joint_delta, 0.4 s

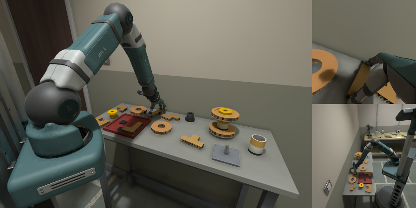R joints -33 45 107 -12 20, 541 345 18, -5 21 -98, 96 29 1, 96, tips 15 -15 122, 21 102 126, 4 100 125. Torso joints 667. Base. Camera 113 -414 439, 45 81 -38, 87 -49 -1

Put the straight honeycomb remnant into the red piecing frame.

R500493501507500490t500521504i499486503m500492500 B500500500
